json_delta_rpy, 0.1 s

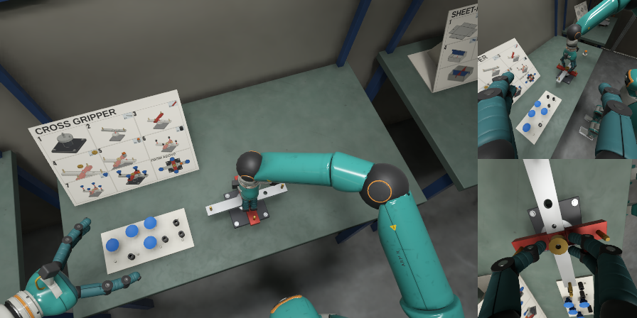R 507 0 100, 1 1 -100, -98 18 -1, 34, tips 0 -26 145, 12 24 147, -12 24 146. L 388 339 403, 45 -75 -48, -86 -51 -2, 126, tips 0 75 145, 12 -74 147, -12 -74 147. Base. Camera 198 133 1108, 39 -13 -91, -30 -95 1

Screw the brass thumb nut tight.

{"right": {"position": {"x": 0.0, "y": 0.5, "z": 0.1}, "rotation": {"roll": -0.3, "pitch": 0.0, "yaw": 12.6}, "grip": 0.26}}
